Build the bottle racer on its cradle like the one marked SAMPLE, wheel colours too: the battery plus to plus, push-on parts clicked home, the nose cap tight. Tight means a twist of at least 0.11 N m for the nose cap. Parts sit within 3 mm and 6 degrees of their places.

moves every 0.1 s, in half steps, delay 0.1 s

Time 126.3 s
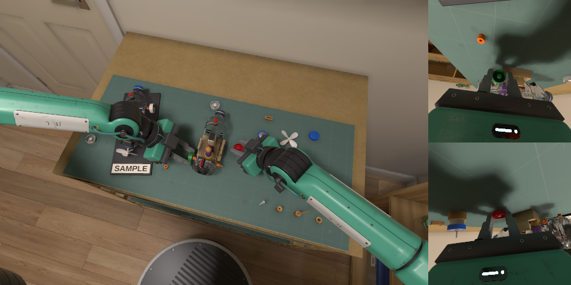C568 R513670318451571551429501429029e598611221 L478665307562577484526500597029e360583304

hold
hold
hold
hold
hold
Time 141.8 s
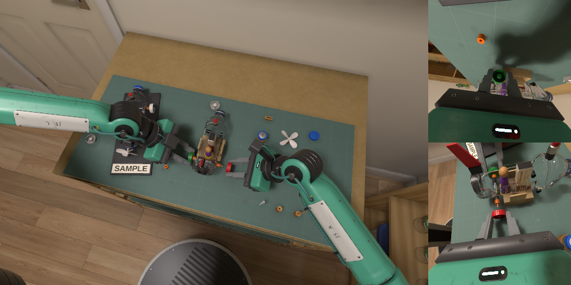C568 R507666299431570519527500596029e589638207 L478665307562577484526500597029e360583304

hold
hold
hold
hold
hold
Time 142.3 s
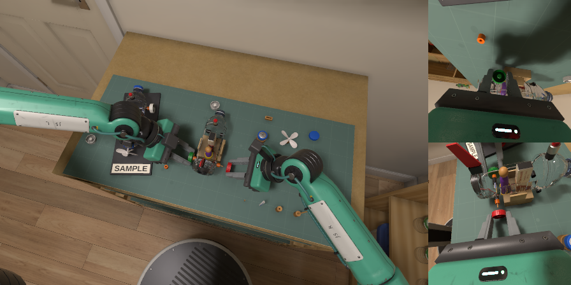C568 R507666299431570519527500596029e589638207 L478665307562577484526500597029e360583304

hold
hold
hold
hold
hold
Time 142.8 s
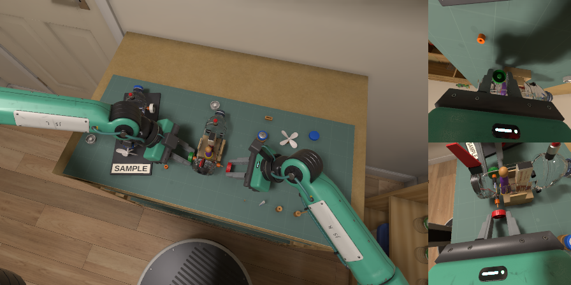C568 R507666299431570519527500596029e589638207 L478665307562577484526500597029e360583304

hold
hold
hold
hold
hold
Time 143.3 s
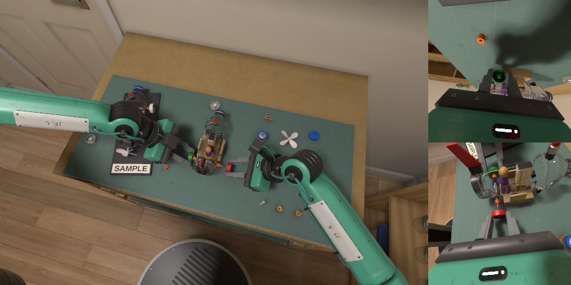C568 R507666299431570519527500596029e589638207 L478665307562577484526500597029e360583304

hold
hold
hold
hold
hold
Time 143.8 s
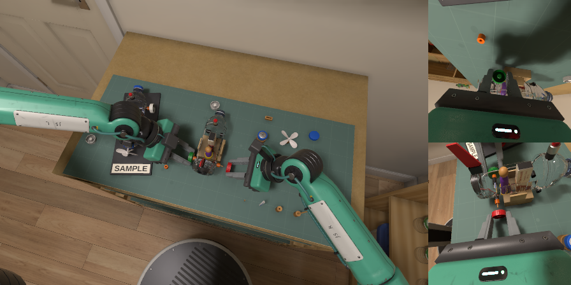C568 R507666299431570519527500596029e589638207 L478665307562577484526500597029e360583304

hold
hold
hold
hold
hold
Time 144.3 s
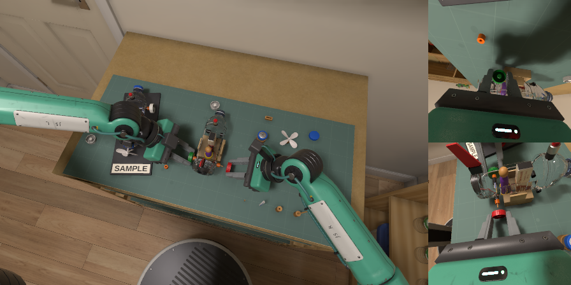C568 R507666299431570519527500596029e589638207 L478665307562577484526500597029e360583304

hold
hold
hold
hold
hold
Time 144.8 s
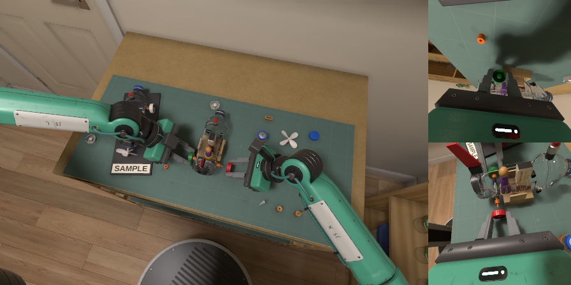C568 R507666299431570519527500596029e589638207 L478665307562577484526500597029e360583304

hold
hold
hold
hold
hold
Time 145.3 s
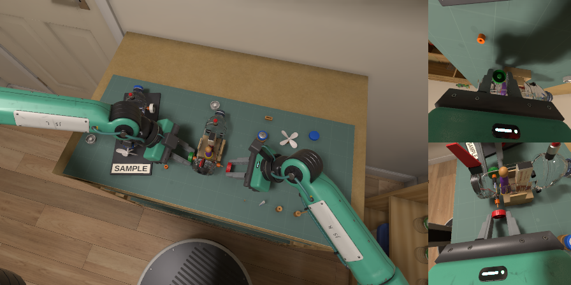C568 R507666299431570519527500596029e589638207 L478665307562577484526500597029e360583304

hold
hold
hold
hold
hold
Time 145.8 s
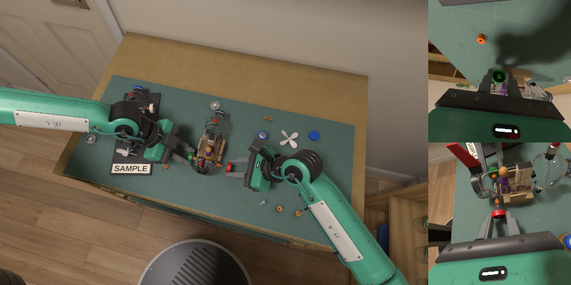C568 R507666299431570519527500596029e589638207 L478665307562577484526500597029e360583304

hold
hold
hold
hold
R498498499
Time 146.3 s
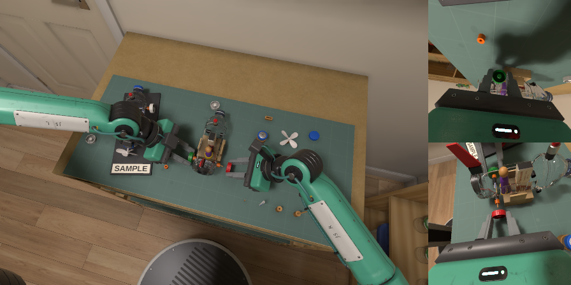C568 R507666299431570519527500596029e589638207 L478665307562577484526500597029e360583304

R492498500499500498500
R487498499
R485500500 L499498498
R488500501500500500500
R492498500
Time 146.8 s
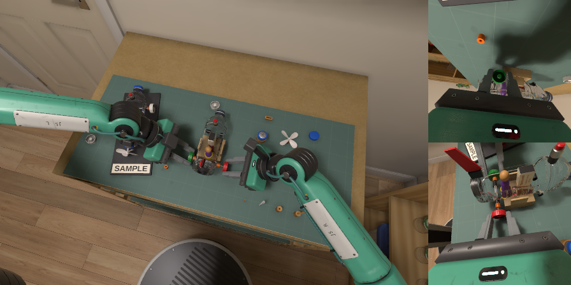C568 R504667300431570519527500596029e588638209 L477665307562577484526500597029e360583304

R496496499
R495496497
R495496497
R496498499
R498498499
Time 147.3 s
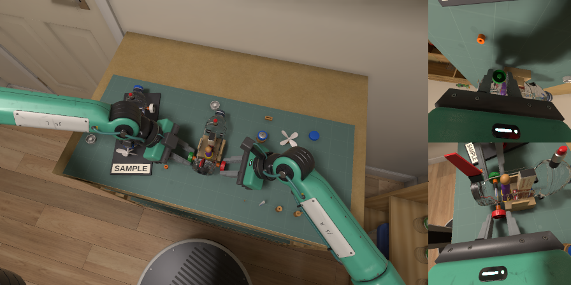C568 R502666300432570519527500596029e587638210 L477665307562577484526500597029e360583304

hold
hold
hold
hold
R495498497 L505498494
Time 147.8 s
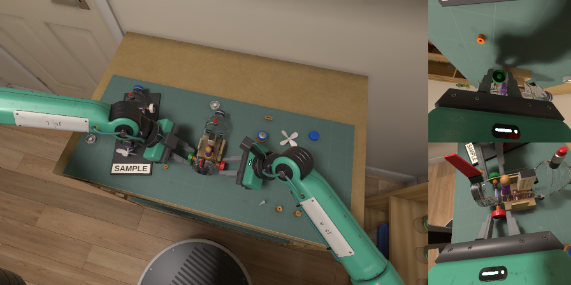C568 R502666300432570519527500596029e587638210 L477665307562577484526500597029e360583304

R489498499501500502500 L508498493
R485496498 L512496492499502498500
R480496497501498504500 L518494491499502496500
R475496499 L522494489
R470496498502498506500 L524494489500500494500
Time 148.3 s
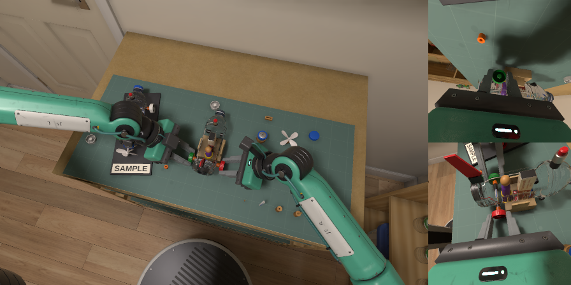C568 R502666300432571519527501596029e586638210 L478665307561578483526500596029e360583305

L526494488
L524496489498502492500
R473496500
hold
hold
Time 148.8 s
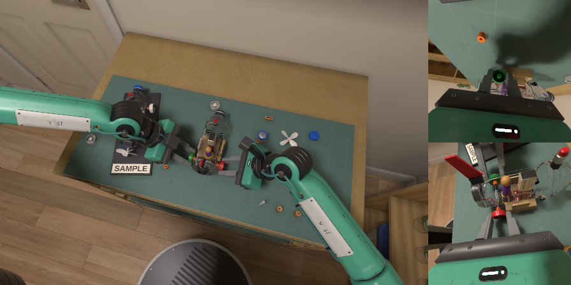C568 R502666300431570519527501596029e586638210 L478665306561577483527500596029e360583305

R475496499 L520496490
R477496498503498503500 L518496491501500496500
R483496499 L513498494
R487496499501498502500 L509498495499500496500
R494498500500500500500 L507500496
R499496498499500498500 L505500496499498498500
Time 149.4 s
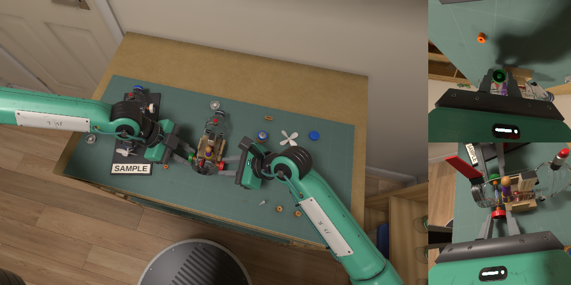C568 R501666300432571519527501596029e586638211 L478665306562577483527500596029e360583305

R501496498 L503498497
R501498498 L503498497500500500500
R501498498
R501498498500500500513 L501498498500500500513
hold
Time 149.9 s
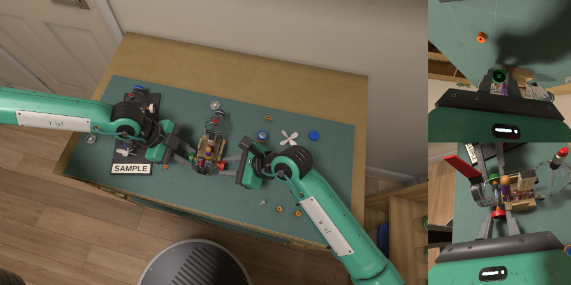C568 R502666300432571518527501596029e587637211 L478665306562576483526500596029e360584305

hold
hold
R501496498 L499496498
R507494496 L494494500
R515492494501500498500 L486490502
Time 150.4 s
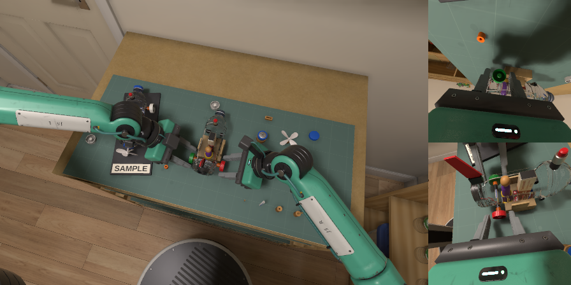C568 R502666300432571518527501596042e587637211 L478665306562576483526501597042e360584305

R522486489500498494500 L480484502
R527478484497494488482 L478480502
R527472478495486476500 L486490502
R523472472493480462500 L496504499
R521476471491478455500
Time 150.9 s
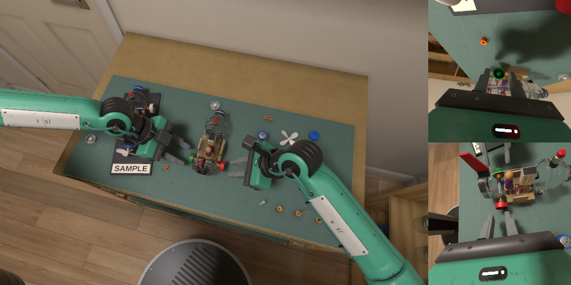C568 R508661297439578514522500598024e591632213 L474662308562576483526500597042e356581301

R521478471492476452500
R522480469497476453500
R522482469499476452500
R522484469501476452500
R521484471503474451500
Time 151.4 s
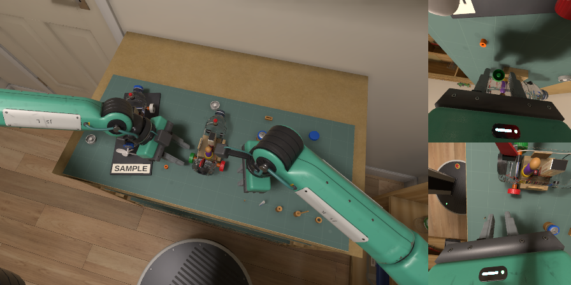C568 R514655289482598500498500600024e592614226 L474663308562576483526500597042e356582301

R521484471505474451500
R518482470507476452500
R518482470509476454500e484428538
R520484469511476453500e481398543
R523484471514476454500e478400538
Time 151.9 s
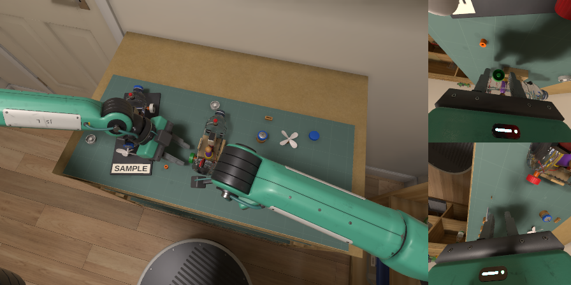C568 R519651282526596507474500597024e588598236 L474663308562576483526501597042e356582301

R521484471516476456500e466410535
R518484470517476458500e456414536
R518484470517478460500e449418533 Le503502503
R514488475514482469500e453434526
R510490485510488478500e461458517
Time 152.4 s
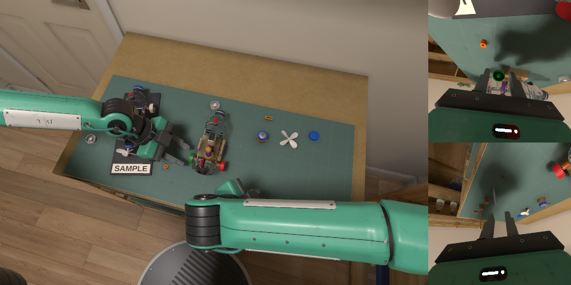C568 R524647275558576531453500588024e579573246 L474663308562576483526501597042e356582301

R505496490e479486508
R503496495501498498500
hold
hold
hold
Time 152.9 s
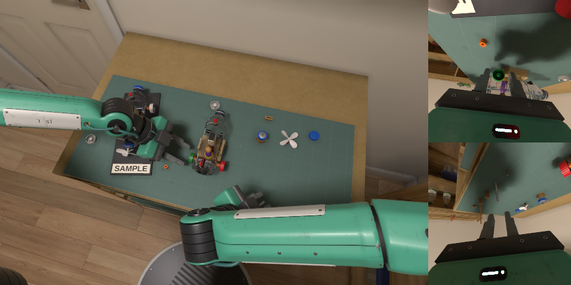C568 R525646273561570536450500586024e574566248 L474663308562576483526500597042e356582301

hold
R499500498
hold
hold
R499498496
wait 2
R504508499
R509518502
R511530503
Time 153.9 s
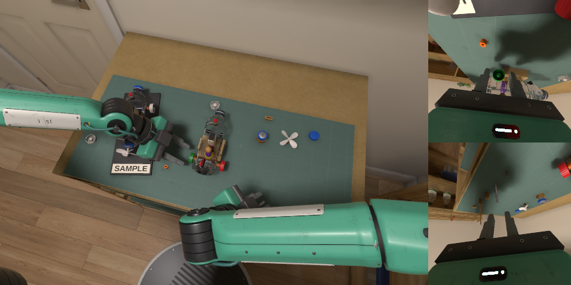C568 R525647274561570536450500586024e574567248 L474663308562576483526500597042e356582301

R514538504500502500500
R514536504
R511526503
R506516500
R502508499
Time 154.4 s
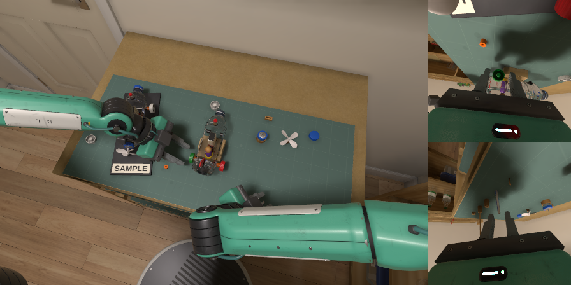C568 R528656275562570535451500587024e575572248 L474663308562576483526501597042e356582301

R501502498
hold
R501498498500500500495
hold
hold
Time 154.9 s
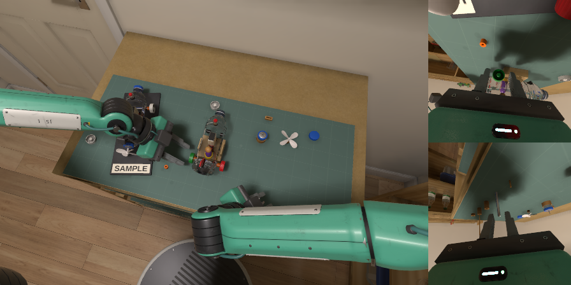C568 R529657276562570535450500587022e575573248 L474663308562576483526500597042e356582301

R499498496502500499495
hold
R501498498500500500496
hold
R501498498500500500497
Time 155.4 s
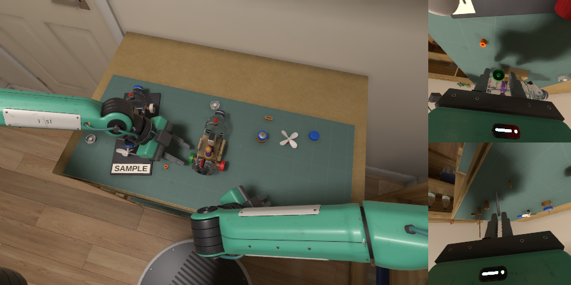C568 R529657276562570535450500587009e575573248 L474663308562576483526500597042e356582301

hold
R499500496500500500497
hold
hold
R499500498500500500504
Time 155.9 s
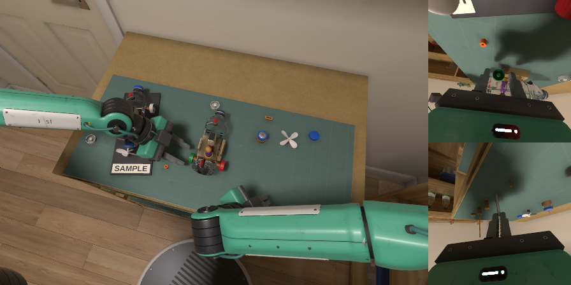C568 R529657276562570535451500587005e575573248 L474663308562576483526500597042e356582301

hold
hold
hold
hold
R501490498
R501480498
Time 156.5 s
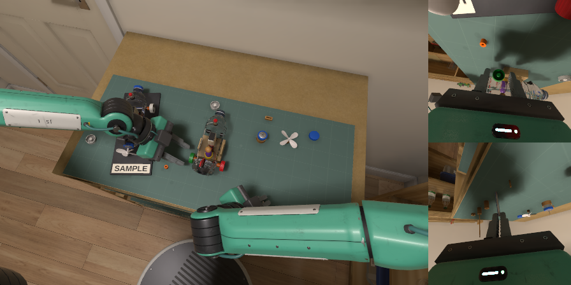C568 R529657276562570535451501587005e574573248 L474663308562576483526500597042e356582301

R501466498
R499458498501500502500
R501458502499502504500e512468492
R498464509496506509500
R496482522490512522500
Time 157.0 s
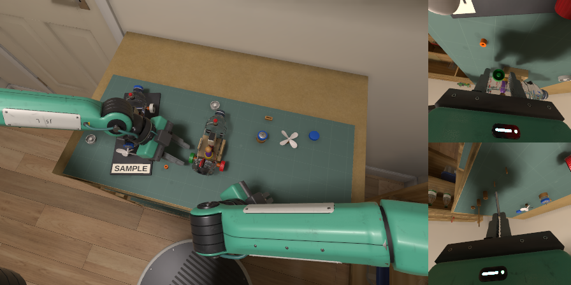C568 R529648276561572534451500587005e577567246 L474663308562576483526500597042e356581302

R493500533485518534500
R493508542483522540500
R492512544482524545500
R490514545484524546500
R490514545489524547500
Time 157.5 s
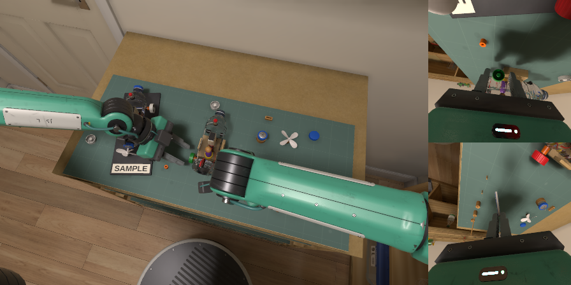C568 R527649287536593511469500595005e586572241 L474663308562576483526500597042e356581302

R492514544491524546500
R492514546491524548500
R491514546493524548500
R490514545497524549500
R490514545499524548500
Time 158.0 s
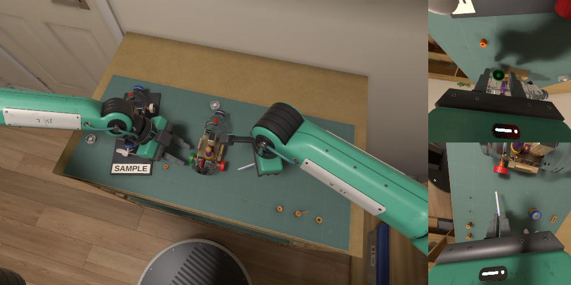C568 R524653300493600499492500600005e592587235 L474663308562576483526500597042e356581302

R492512544501524548500
R490512545504524549500
R490516545506524548500
R489526543508524548500
R491534540509524545500
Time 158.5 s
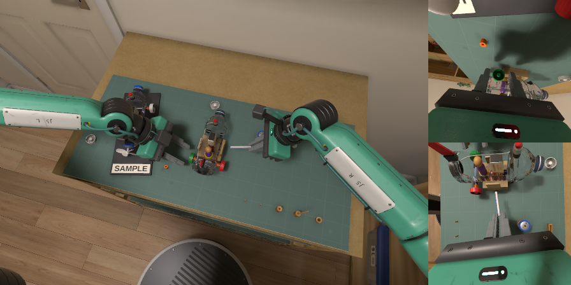C568 R522658313450586507515500599005e595604228 L474663308562576483526500597042e356581302

R494536531508520535500
R496528522507512523500
R496514509503506512500
R498504501
hold
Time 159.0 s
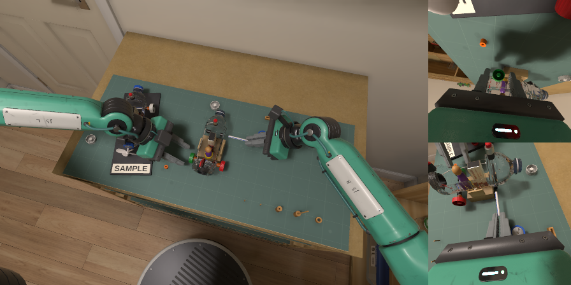C568 R520666320432571519527500596005e592619223 L474663308562576483526500597042e356581302

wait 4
R501496496
hold
hold
hold
R498498499501500502500
R494498500
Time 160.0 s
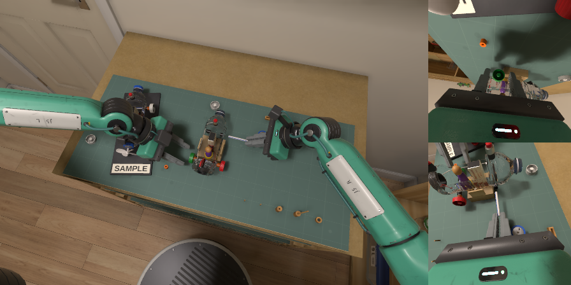C568 R520665320433571519527500596005e592619223 L474663308562576483526500597042e356581302

R490500501
R490500501500502500500
R489498499
R491498498
R494498500
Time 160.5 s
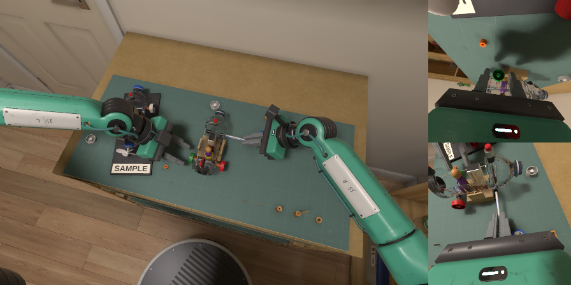C568 R518666320432571519528500596005e591619224 L474663308562576483526500597042e356581302

R494498500
R494498500
R496498499
R497498497
R497498497
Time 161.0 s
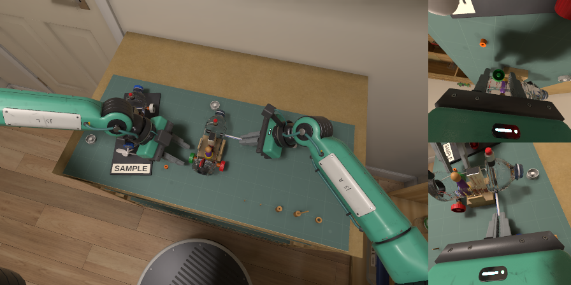C568 R516666321432571519528500596005e589619225 L474663308562576483526500597042e356581302

hold
R499498498
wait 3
R498498499
R494498500
R491498498
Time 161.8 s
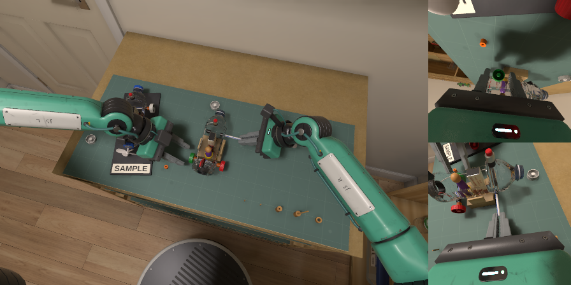C568 R516666321432571519528500596005e589619225 L474663308562576483526500597042e356581302

R489498499
R489498499
R488498501
R490496501
R490496501
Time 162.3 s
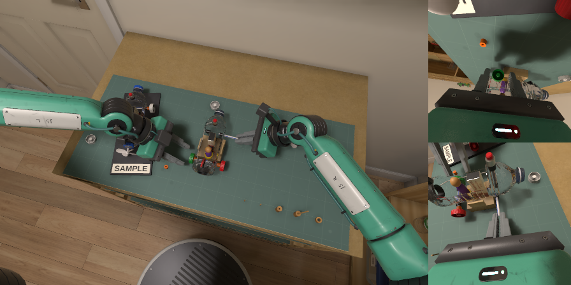C568 R513666322432571519528500596005e588619226 L474663308562576483526500597042e356581302

R490498501501500502500
R490498501
R489496499
R490496501
R490498501
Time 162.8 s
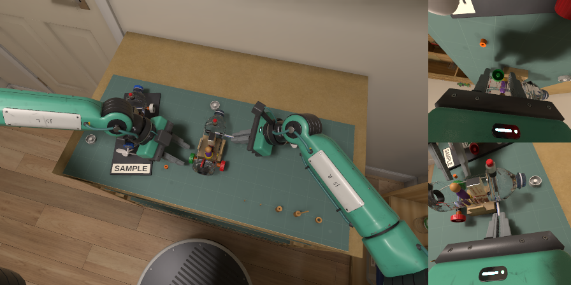C568 R510666323432570519528501596005e586619227 L474663308562576483526500597042e356581302

R490498501
R490498501
R489498499
R491498498
R492496500
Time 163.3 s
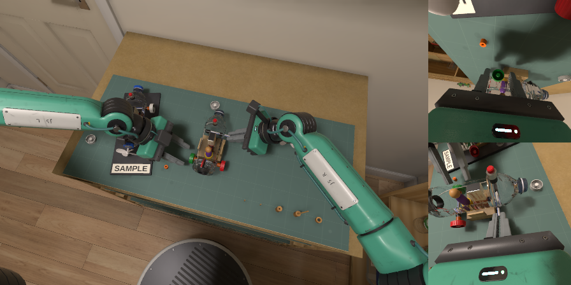C568 R507666324432570519528501596005e584619229 L474663308562576483526500597042e356581302

R494496500
hold
R495498497
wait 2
R499498498
hold
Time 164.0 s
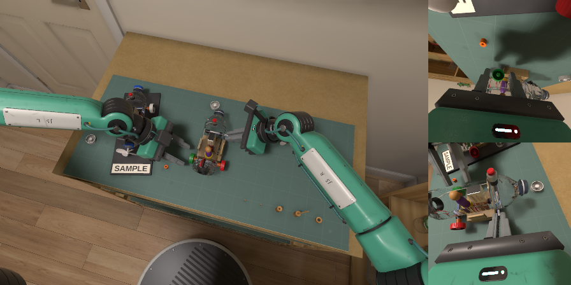C568 R506666324432571519528501596005e583619230 L474663308562576483526500597042e356581302

hold
hold
R501498498
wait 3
R499498498500500500510
R499498498500500500507
hold
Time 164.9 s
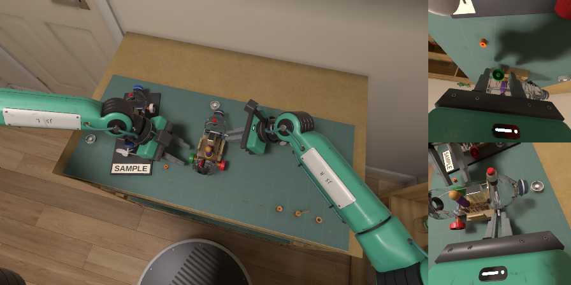C568 R506666324432570519527501596015e583619230 L474663308562576483526500597042e356581302

hold
R503496495 L498496499501498502484
R507494494 L488492503502490508500
R512492492 L478484511504482515500
R523490485502498499500 L462476519505470524500
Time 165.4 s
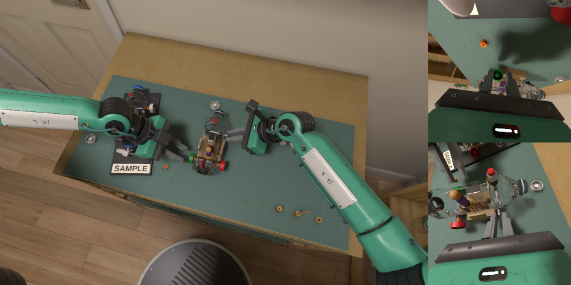C568 R507665324432571519527501596012e584619229 L472662309560579486521501598026e356580301

R536486475502492499512 L450470527503460532500
R546478458500480500500 L444468529502456535500
R554472441500468500500 L444466531500456535500
R557468431500462500500 L442466531496454537500
R559466429500460500500 L444466531492454536500
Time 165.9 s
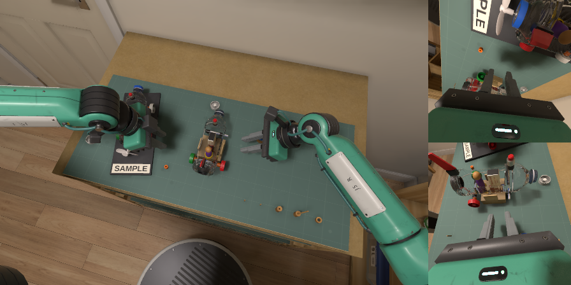C568 R518660313430571507510500599024e591617224 L458654317535594506483500599026e351577296

R559466429500458500500 L442466531487456535500
R558466427500458500500 L442466531485456535500
R557466425500458500500 L444468529485456534500
R559464425498456501500 L444468529482456532500
R561464424498456501500 L442472529477456529500
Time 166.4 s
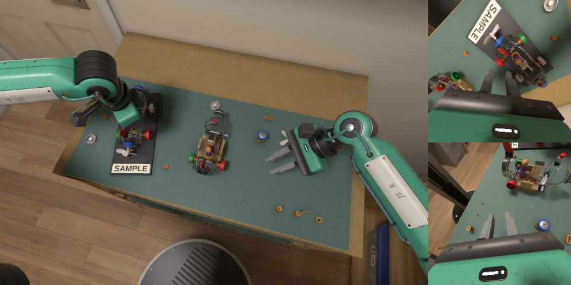C568 R534651294432571481472499596024e601611217 L442646326502600501444500583026e352576298

R563464422500454500500 L444478531475456528500
R567462416499452498500 L444496531472456527500
R566462418499454498500e529462479 L444512531471456523500
R552468435500462500500e527454484 L442524529471456521500e520500519
R535478455500474500500e519456493 L442530529470456517500
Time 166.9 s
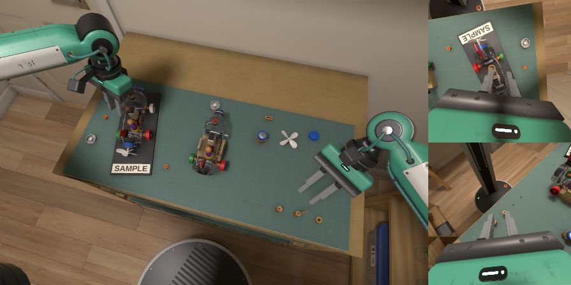C568 R551641274446571455436499577024e609603211 L426645335483594472415501552026e356576302

R518490476498486501500e508472500 L442534531469456515500
Re499492504 L442538529468456511500
L444540531467456509500
L448540528469460507500
L460532520476470503500
